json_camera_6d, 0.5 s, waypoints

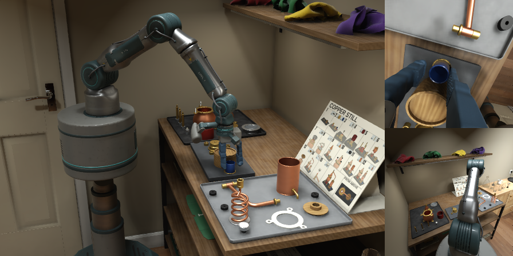R 130 146 1764, 3 93 36, -98 10 -18, 49. Base. Camera 825, -2 -93 -36
{"arm": {"position": [0.130, 0.146, 1.764], "rotation": [0.206, 0.346, -0.916, -0.978, 0.102, -0.182], "gripper": 0.049}, "base": [0.000, 0.000, 0.000]}

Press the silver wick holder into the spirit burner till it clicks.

{"arm": {"position": [0.123, 0.099, 1.760], "rotation": [0.189, 0.354, -0.916, -0.981, 0.100, -0.163], "gripper": 0.028}, "base": [0.000, 0.000, 0.000]}
